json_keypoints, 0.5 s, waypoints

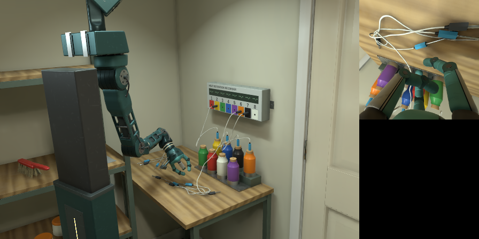R 476 -46 78, 39 -32 -86, 62 78 -1, 29, tips 0 29 106, 17 10 152, -17 10 152. Base. Camera -727 -948 755, 77 59 -25, 60 -80 -5
{"arm": {"points": [430.0, -7.5, 181.6, 460.9, -65.5, 78.3, 491.7, -27.1, 77.6], "thumb": [0.0, 29.2, 106.0], "index": [16.9, 9.7, 152.1], "middle": [-17.3, 10.0, 152.3]}, "base": [0.0, 0.0, 0.000]}

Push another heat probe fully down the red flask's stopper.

{"arm": {"points": [439.5, 5.7, 185.3, 466.7, -60.3, 85.8, 471.9, -14.4, 68.9], "thumb": [0.0, 29.2, 106.9], "index": [16.8, 9.9, 152.2], "middle": [-17.3, 9.7, 152.3]}}
